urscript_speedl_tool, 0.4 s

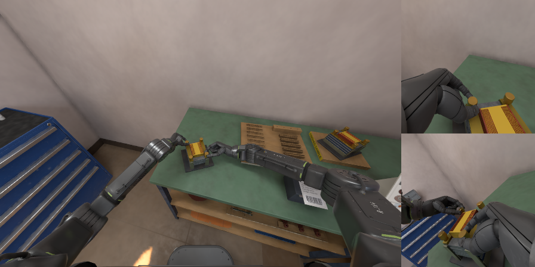R 34 521 371, -89 25 -37, -39 -1 92, 4, tips 13 28 104, 13 52 105, 5 37 57, -8 33 52, -17 33 46. L -74 519 441, 65 71 27, 39 0 -92, 6, tips 13 -26 104, 13 -51 105, 5 -37 62, -8 -33 55, -18 -33 49. Base. Head 0 46. Camera 1463, 0 72 69, 100 0 0

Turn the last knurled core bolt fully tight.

speedl(in_tool([-0.002, -0.001, 0.005, -0.21, -0.02, 0.09]), a=5) # right
rq_move(255) # right
set_thumb([0.000, 0.000, 0.000]) # right
set_index([0.000, 0.000, 0.000]) # right
set_middle([0.000, 0.000, -0.008]) # right
set_ring([0.000, 0.000, -0.005]) # right
set_little([-0.002, 0.000, -0.005]) # right
speedl(in_tool([-0.004, 0.001, 0.001, -0.13, 0.01, 0.16]), a=5) # left
rq_move(255) # left
set_thumb([0.003, -0.030, -0.021]) # left
set_index([0.006, 0.033, -0.021]) # left
set_middle([0.000, 0.000, -0.006]) # left
set_ring([0.000, 0.000, -0.003]) # left
set_little([0.003, 0.001, -0.004]) # left
set_base([0.000, 0.000, 0.000])
set_head([0.00, 0.00])
